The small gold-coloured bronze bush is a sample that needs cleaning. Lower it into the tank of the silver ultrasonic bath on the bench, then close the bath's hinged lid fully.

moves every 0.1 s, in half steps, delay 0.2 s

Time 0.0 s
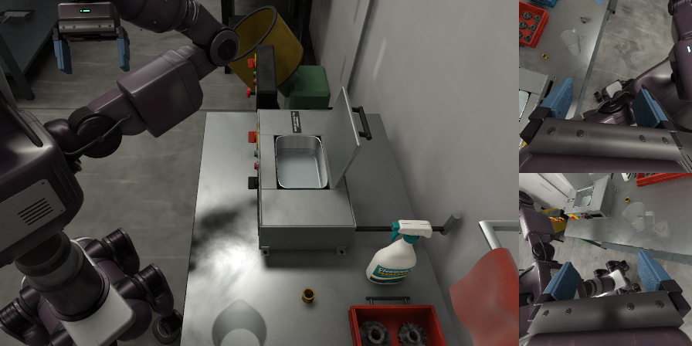C550 R428624280556559558541541419094e351662229 L431604397509567427401498486094e480631468

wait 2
L501500498
L503498497501498502500
L507498494499498502500
L510496491497498505500
L513496488497496505500
L517494485498494507500
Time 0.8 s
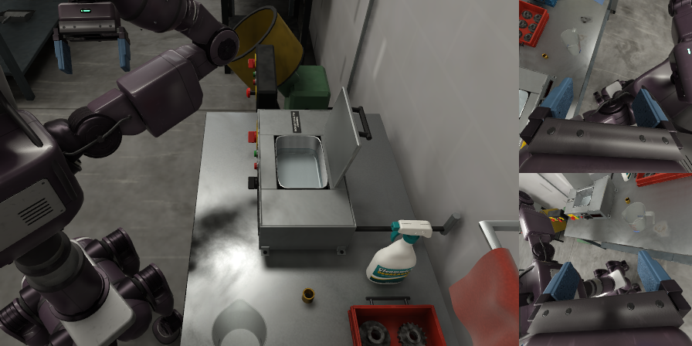C550 R428624280556559558541541419094e351662229 L432604397509568427401497486094e480631468

L517494481498494507500e508500492
L521494478498494509500e509500489
L525494477496492509500e508502492
L528494474496490509500e507502494
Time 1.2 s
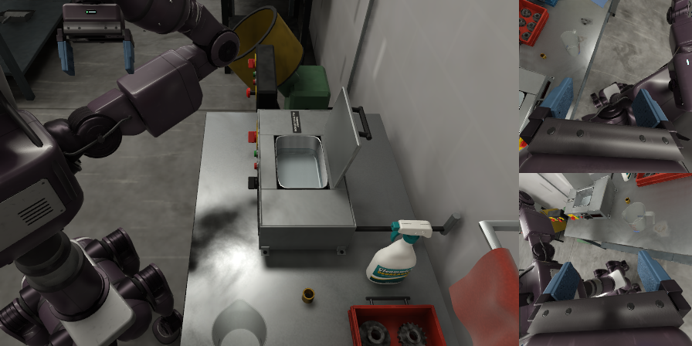C550 R428624280556559558541541419094e351662229 L435603394508567426402493483094e480632468

L530494473496490509500e508502492
L535496468497490511500e508504492
L538496465495488514500e508504492
L542498464495488514500e506504492
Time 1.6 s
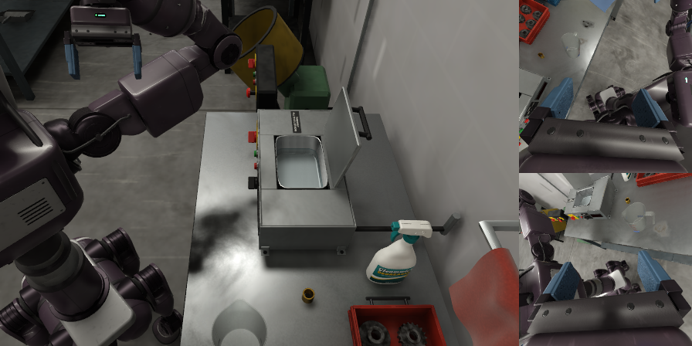C550 R428624280556559558541541419094e351662229 L440602388509566425404486477094e482632466

L542498464495488512500e509504489
L547502460497486513500e513504486
L550504457497484513500e511502487
L552508455497484513500e511504489
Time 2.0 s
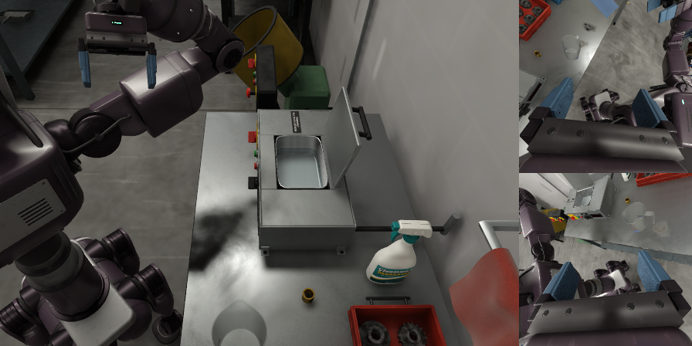C550 R428624280556559558541541419094e351663229 L449602381509565424408477470094e483633464

L554510454495484514500e511506487
L557512451495482514500e512504484
L559518451497482513500e513506486
L561520450499482511500e512502484
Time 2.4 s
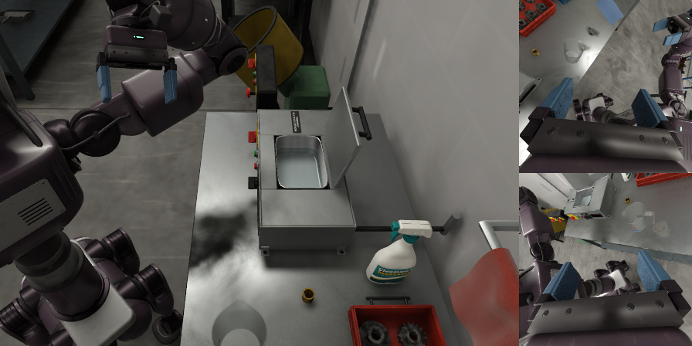C550 R428624280556559558541541418094e351662229 L459603372511564424414467460094e486633462

L561524450499482511500e516506481
L563530449499480511500e514504482
L565536449499480511500e512506484
L565540451501480510500e514506482
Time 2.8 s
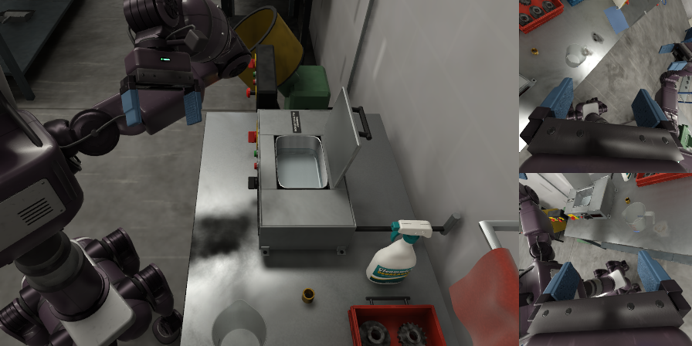C550 R428624280556559558541541419094e351662229 L469607364514565425422461452094e488634458

L563544451500480508500e515506477
L563548451500480506500e513506480
L561554452502482506500e512504482
L562556454504482505500e512504484
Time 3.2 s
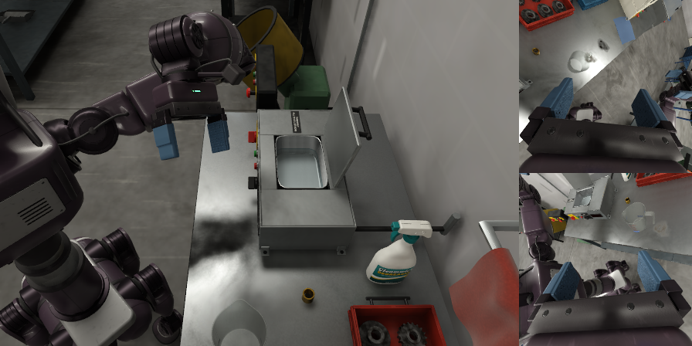C550 R428624280556559558541541418094e351662229 L484616352520566428433455440094e491634455

L559560459503482503500e510502483
L558566461503482503500e510504483
L558568463504482501500e510500483
L555570466506482500500e509498481
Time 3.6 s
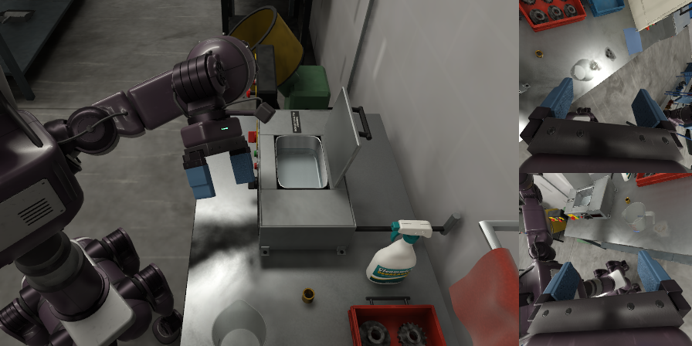C550 R428624280556559558541541419094e351663229 L495626344526568432442454433094e493635451

L550572472506484498500e509500481
L549578474508484498500e512500482
L549578474507486496500e508498485
L543576482507488496500e507494481
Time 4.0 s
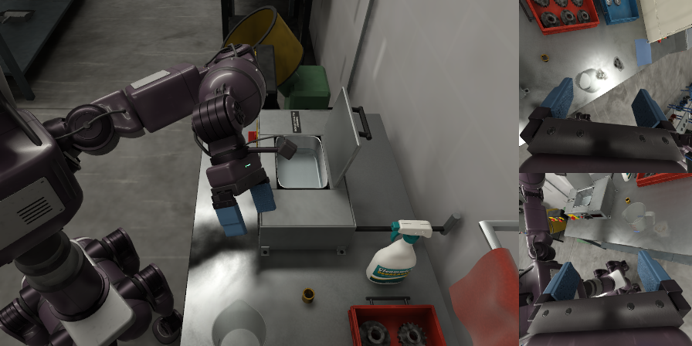C550 R428624280556559558541541418094e351663229 L507641337534571438452457424094e495636447

L538576487507490496500e506496486
L540576489507490494500e506498486
L539578491509490493500e508502483
L534574497509492493500e507502481
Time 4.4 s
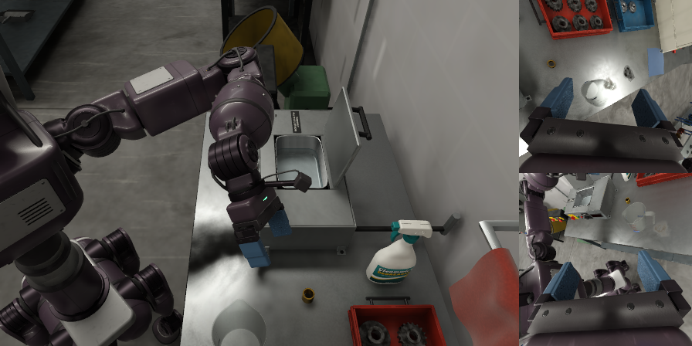C550 R428624280556559558541541418094e351662229 L516657332541573446458462418094e497635443

L529572500509494493500e506498484
L528572505508494492500e505494486
L529570507510496491500e505496486
L525568510511496493500e505494486
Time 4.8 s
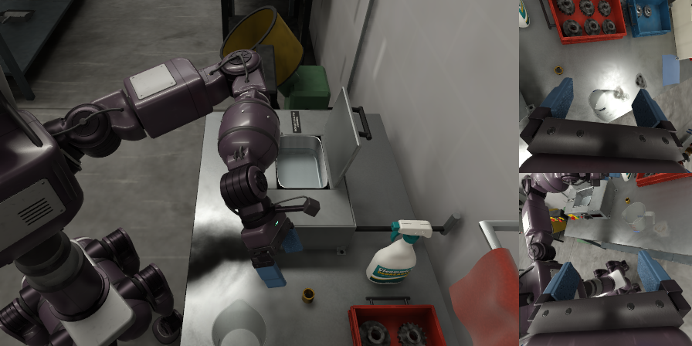C550 R428624280556559558541541418094e351662229 L523672331547574452461469413094e498635440

L522562513511496493500e505496486
L521560515508498492500e503494489
L521558517508500492500e502496493
L520556519509500493500e502494491
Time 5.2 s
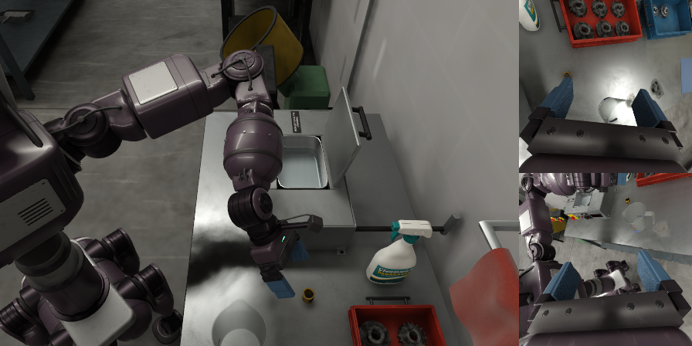C550 R428624280556559558541541419094e351662229 L528685333551575458462476411094e499634437

L516552520509500493500e502496493
L515546519509500493500e502496493
L512546522509500493500e502494493
L512540520509502495500e502496491
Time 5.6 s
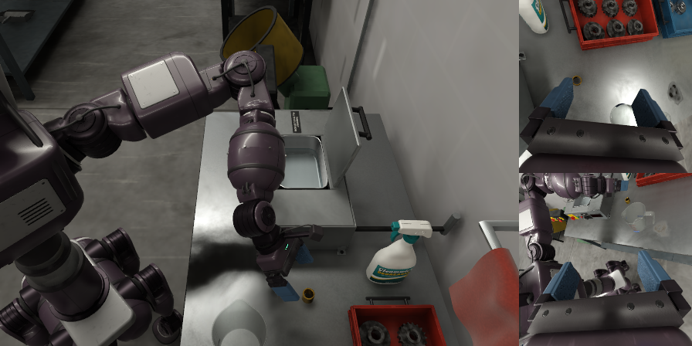C550 R428624280556559558541541419094e351662229 L532697337556574463461485409094e500633436

L512536520507502496500e501494496
L510534522507502496500e501498496
L510530520507502494500e501496496
L507528519507502496500e501496496
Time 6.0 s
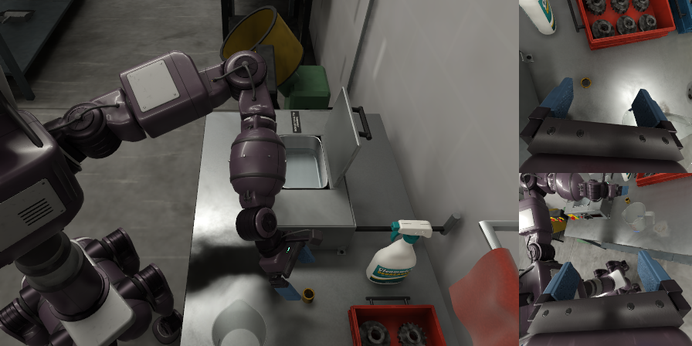C550 R428624280556559558541541419094e351663229 L534706341558574467459491409094e500633434

L507524517505502496500e500492494
L506520515503502497500e500496494
L504518513503502497500e501498496
L503516512504500499500e501498496
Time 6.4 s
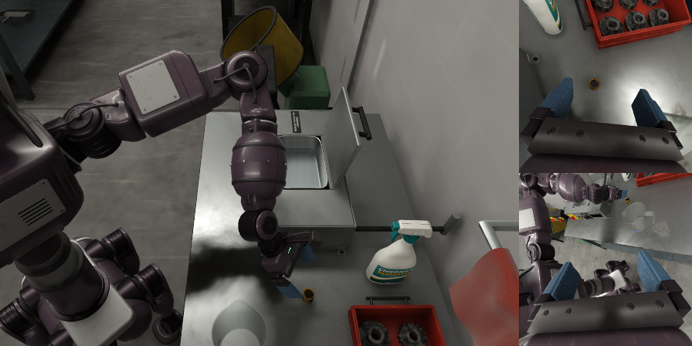C550 R428624280556559558541541419094e351662229 L536711344560574469458496409094e500632433

L504508507
L502506508502500499500
L500506508
hold
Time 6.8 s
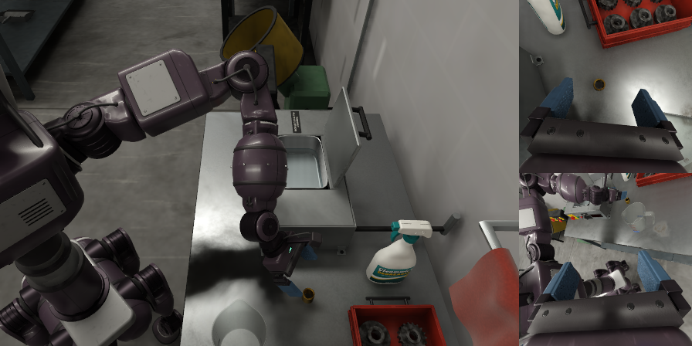C550 R428624280556559558541541419094e351662229 L537714347561573470457499410094e500631432

hold
hold
hold
L500502500
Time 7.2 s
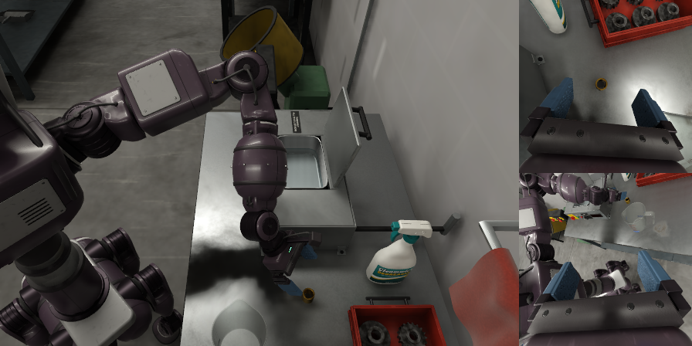C550 R428624280556559558541541419094e351663229 L537715348561574471457500410094e500631433

L502506499500500500464
L507518496
L517534493
L528562490502500499500e516528460
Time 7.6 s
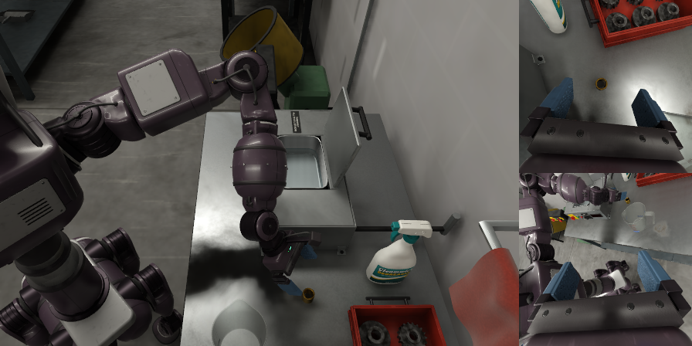C550 R428624280556559558541541419094e351662229 L537715348561574470457500410094e500631433

L534580487
L533584485
L528576488500500500488
L521558492
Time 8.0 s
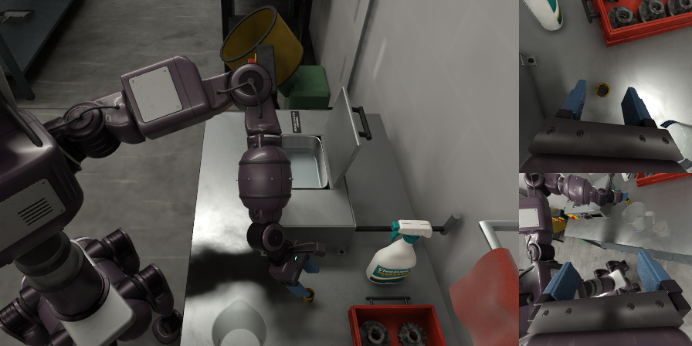C550 R428624280556559558541541419094e351663229 L542726346561574471457500410058e503637426

L515540494e506522476
L507520496e503510487
hold
hold
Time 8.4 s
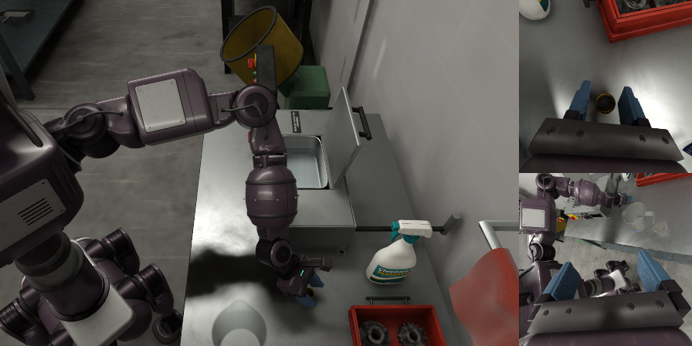C550 R428624280556559558541541418094e351662229 L546739344561574471457500410046e505645420

L500498500500500500460
L500500500500500500460
L500500500500500500460
hold
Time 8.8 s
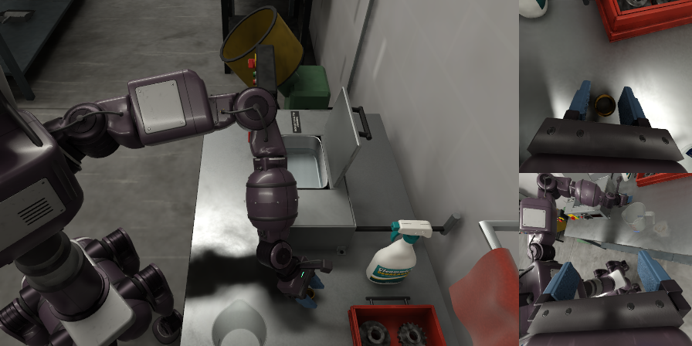C550 R428624280556559558541541419094e351662229 L546740344561574471457500410046e505645419

L500500500500500500468
hold
L500496500
L500482500
L497464503
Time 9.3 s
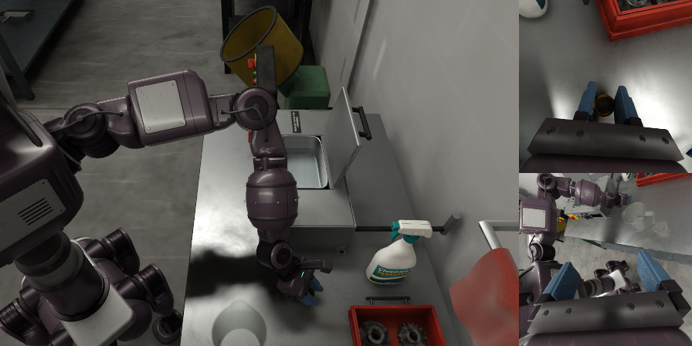C550 R428624280556559558541541419094e351662229 L546740344561574471457500410031e505645420

L489440505
L482428509e489452528
L480430510
L484448509
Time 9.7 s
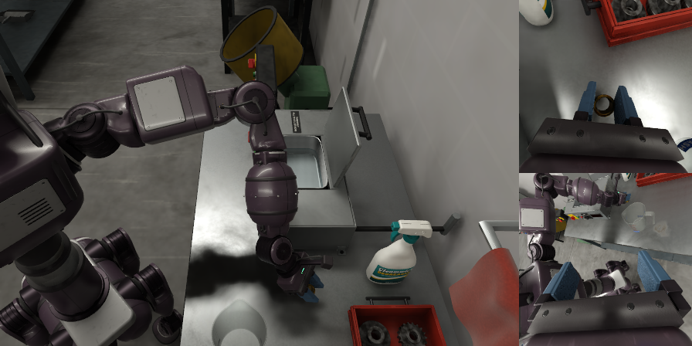C550 R428624280556559558541541419094e351662229 L546733344561574471457500410031e504642422

L489474505500500500500
hold
L499498498
hold
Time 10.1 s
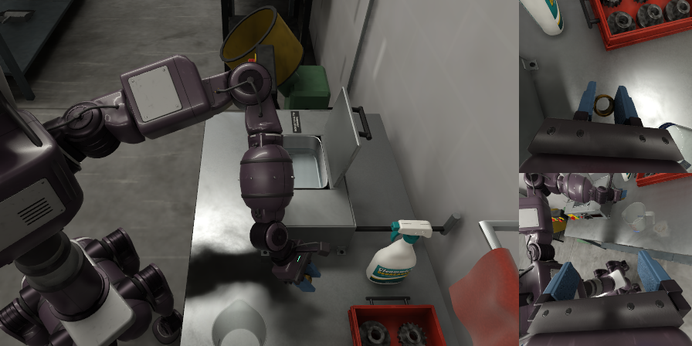C550 R428624280556559558541541419094e351662229 L542722346561574471457500410031e502635427

L500498500
L500490500500504500500
L500472500500508500500
L499446502500516500500
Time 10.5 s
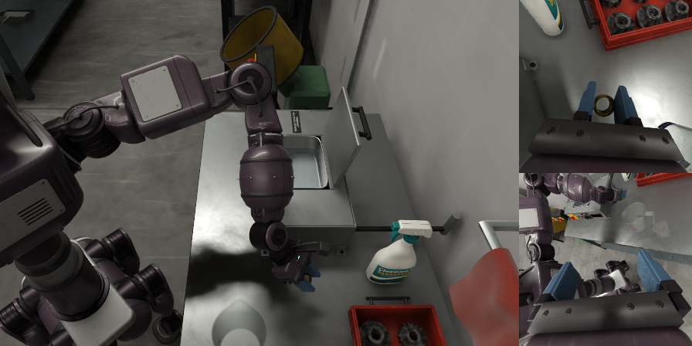C550 R428624280556559558541541419094e351662229 L542722346561573471457500410031e502635428

Re500498500 L498424507500526500500e477456546
L498416521498534501500e466454565
L498416538498538501500e457456578
L499434556500536500500
